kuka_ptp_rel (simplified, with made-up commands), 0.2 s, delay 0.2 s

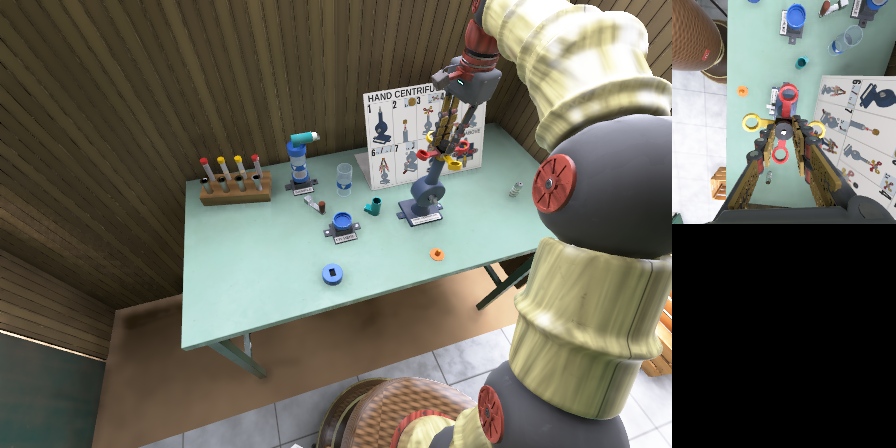R joints -6 17 13 66 0 85 57, 657 69 275, 0 0 -100, 78 63 0, 27. Torso joints 52. Base. Camera 48 208 714, 57 13 -81, 22 -98 0

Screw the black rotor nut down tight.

PTP_REL {A1 -0.15, A2 0.02, A3 0.00, A4 -0.01, A5 -0.33, A6 0.02, A7 8.84}
GRIP(17.9)
